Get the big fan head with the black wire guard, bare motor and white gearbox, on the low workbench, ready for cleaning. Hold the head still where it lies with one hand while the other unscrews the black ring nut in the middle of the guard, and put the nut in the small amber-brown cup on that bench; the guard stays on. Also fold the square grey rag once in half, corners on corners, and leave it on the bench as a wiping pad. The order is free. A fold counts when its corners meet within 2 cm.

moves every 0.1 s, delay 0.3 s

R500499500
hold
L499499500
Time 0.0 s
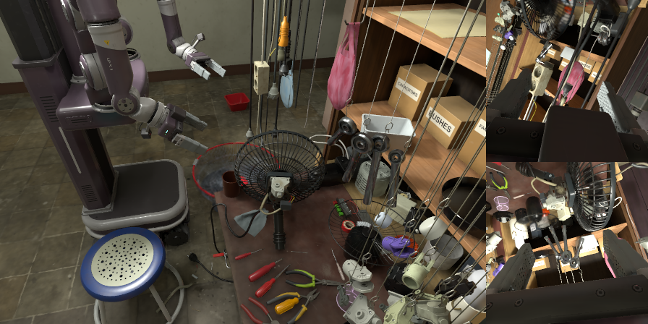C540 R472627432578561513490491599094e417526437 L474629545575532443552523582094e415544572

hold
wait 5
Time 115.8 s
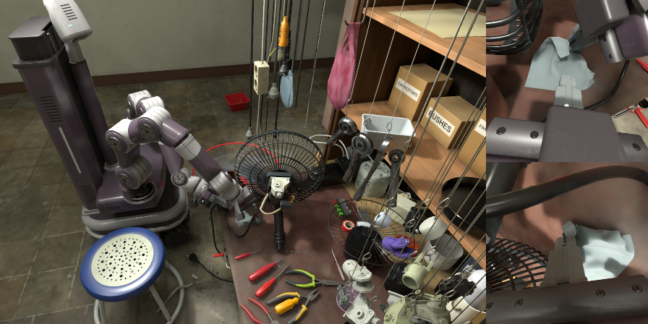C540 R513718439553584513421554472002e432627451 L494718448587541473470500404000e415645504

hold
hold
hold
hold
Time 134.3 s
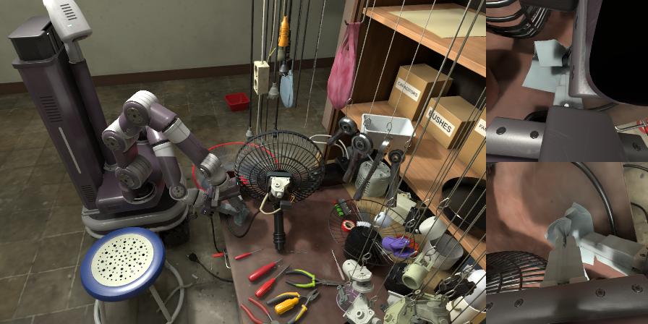C540 R497715443544590499410544502002e422617458 L495723447591540492491500400000e415655496

hold
hold
hold
hold
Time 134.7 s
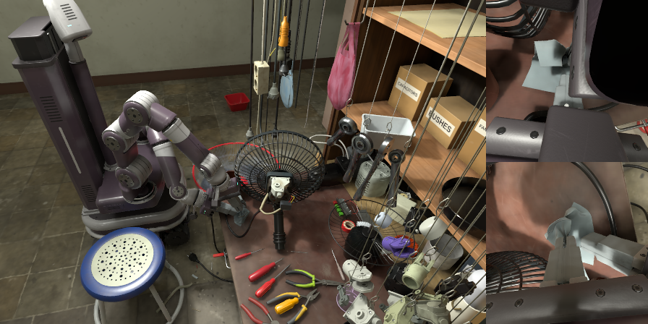C540 R497715443544590499410544502002e422617458 L495723447591540492491500400000e415655496

hold
hold
hold
hold
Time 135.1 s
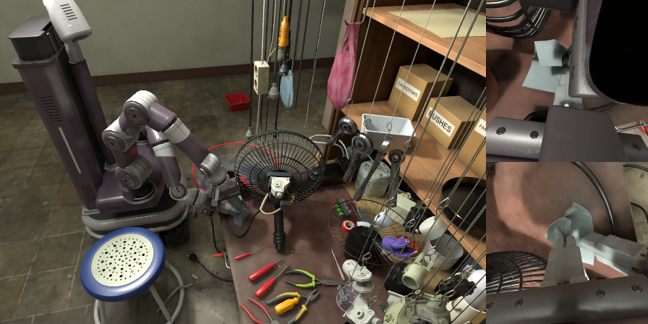C540 R497715443544590499410544502002e422617458 L495723447591540492491500400000e415655496

hold
hold
hold
hold
hold
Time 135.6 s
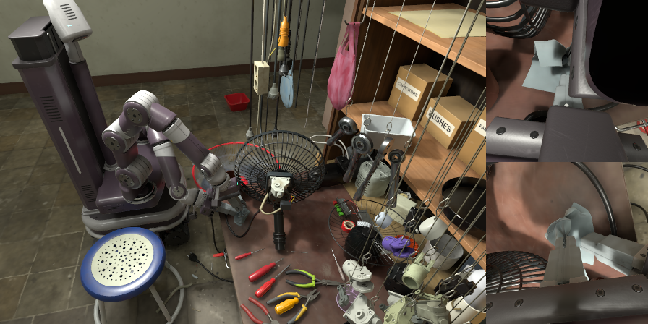C540 R497715443544590499410544502002e422617458 L495723447591540492491500400000e415655496

hold
hold
hold
hold
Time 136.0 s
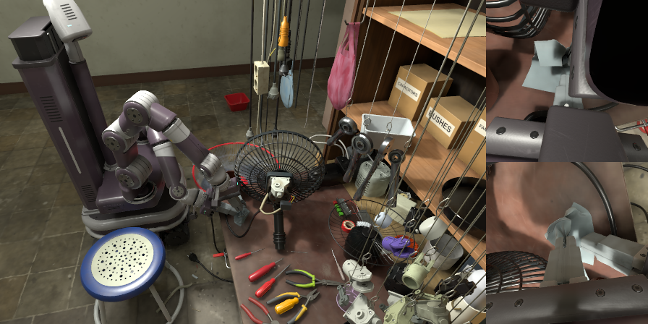C540 R497715443544590499410544502002e422617458 L495723447591540492491500400000e415655496

hold
hold
hold
hold
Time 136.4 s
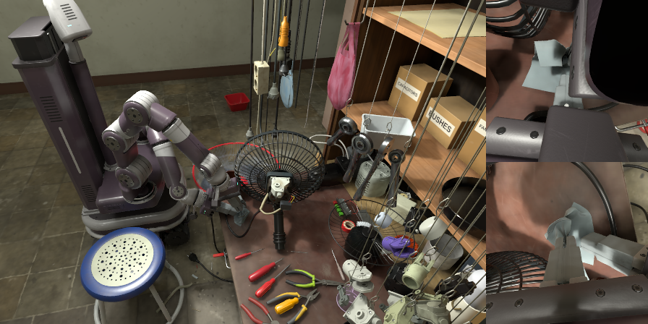C540 R497715443544590499410544502002e422617458 L495723447591540492491500400000e415655496

hold
hold
hold
hold
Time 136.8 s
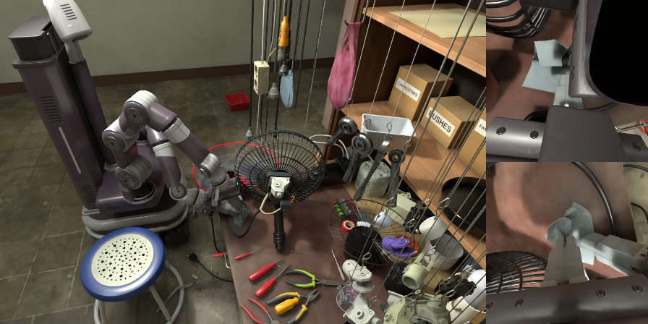C540 R497715443544590499410544502002e422617458 L495723447591540492491500400000e415655496

hold
L497497501500501501500
L494493501500502501500
L490489502500505500500
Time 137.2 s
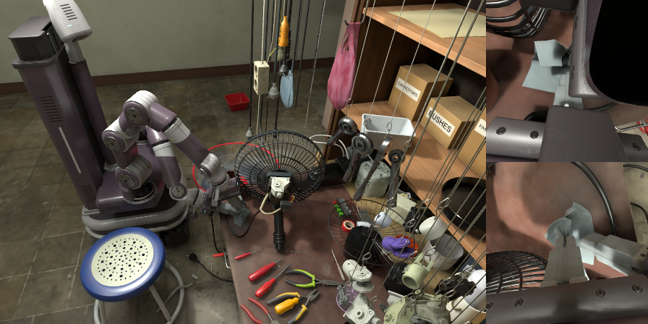C540 R497715443544590499410544502002e422617458 L495723447591540492491500400000e415655496

L485489503500508500500
L482489505499513500500
L480489507499517500500
R500503500 L482490509500518500500
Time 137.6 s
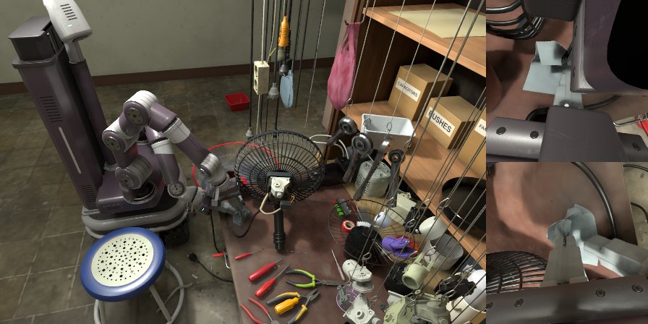C540 R497715443544590499410544502002e422617458 L492720448591540487486500401000e412649499

R500507500500500499500 L484491510500519500500
R500509500501500499500 L485493511500519500500
R500508500501500499500 L484493512500519500500
R500505500 L484494513500519501500
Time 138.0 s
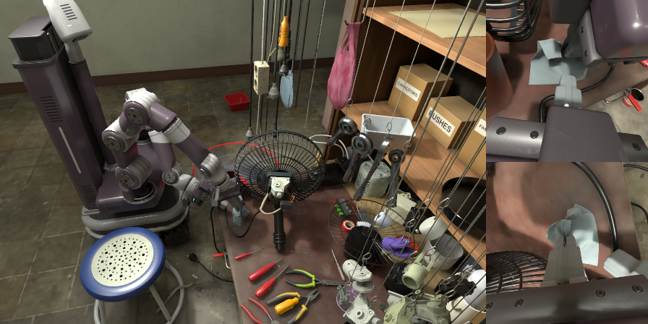C540 R497716443544590500410544502002e423618458 L484716450585540466462500407000e410639509

R500501501500500499500 L484494514500519501500
L483495515500520500500
L484495514500518500500
L490497509500512500500
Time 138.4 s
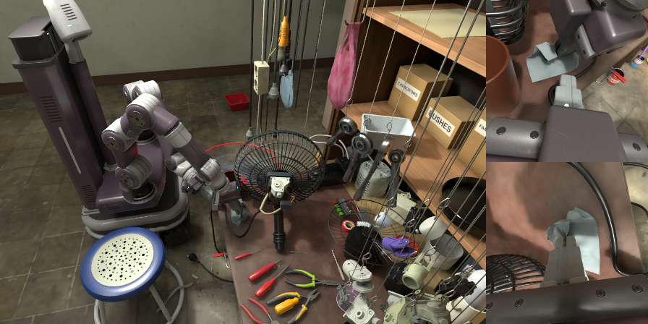C540 R498719443545589501411545502002e424620457 L477714455572541444438500421000e410633520

hold
hold
R499499500 L500498500
hold
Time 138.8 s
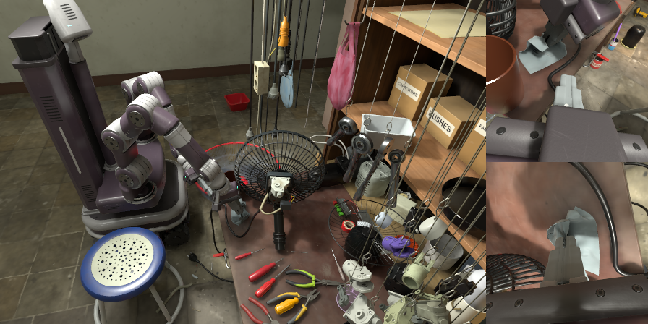C540 R498719443545589501411545502002e424620457 L471713460558541430423500436000e411631526

hold
hold
R499502501500500501500
R498505501499500502500
R497506501499501502500
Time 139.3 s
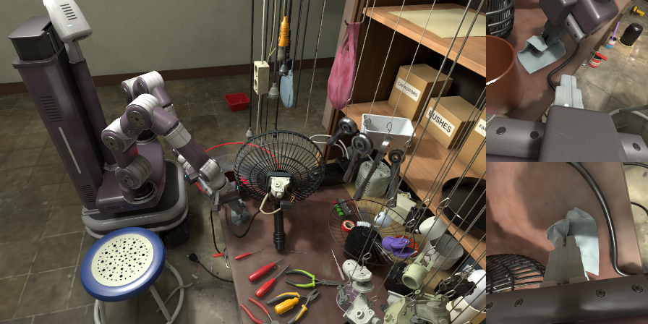C540 R498719443545589501411545502002e424620457 L472712460558541430423500436000e411631526

R497505501499501502524
hold
R499500501
R499499501
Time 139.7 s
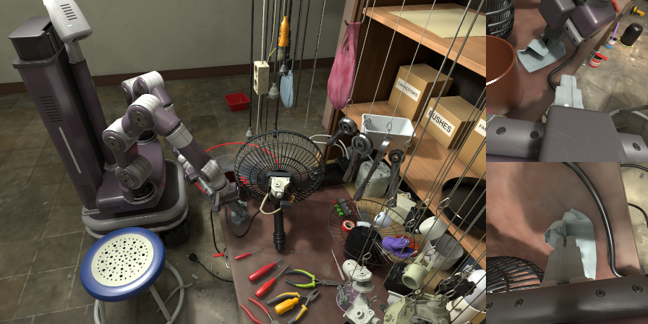C540 R497722443543590500410543502003e426620457 L472712460558541430423500436000e411631526

hold
hold
hold
hold
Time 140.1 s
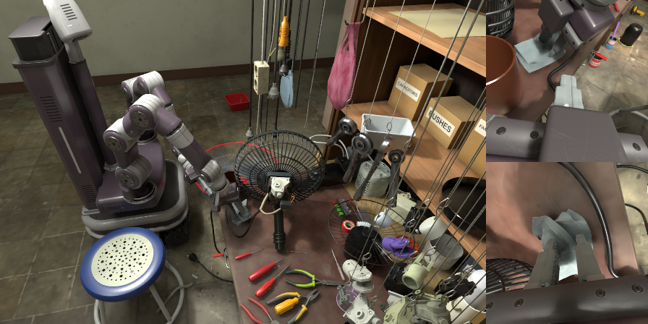C540 R496722444542591499409542502026e426620457 L472712460558541430423500436000e411631526

hold
hold
hold
hold
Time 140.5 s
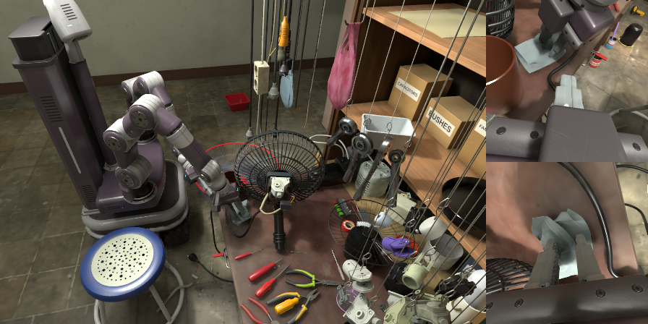C540 R496722444542591499409542502026e426620457 L472712460558541430423500436000e411631526

hold
hold
hold
hold
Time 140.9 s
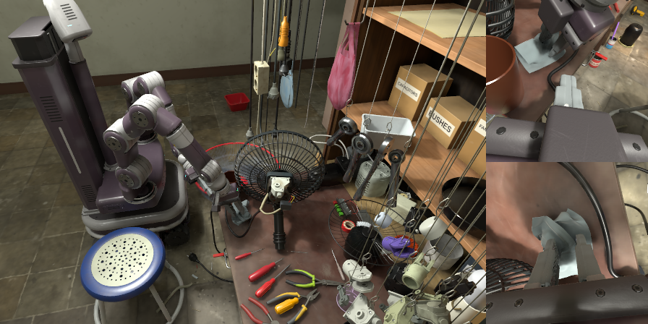C540 R496722444542591499409542502026e426620457 L472712460558541430423500436000e411631526

hold
hold
hold
hold
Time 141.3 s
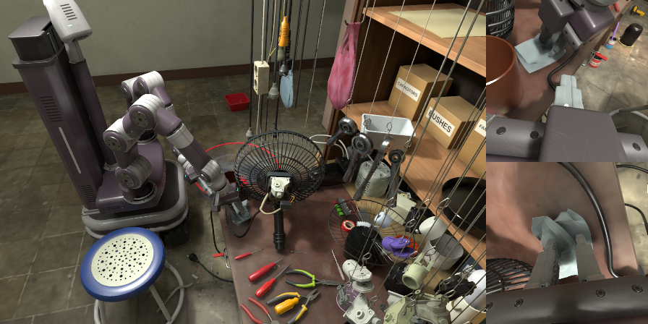C540 R496722444542591499409542502026e426620457 L472712460558541430423500436000e411631526

hold
hold
hold
R496487501
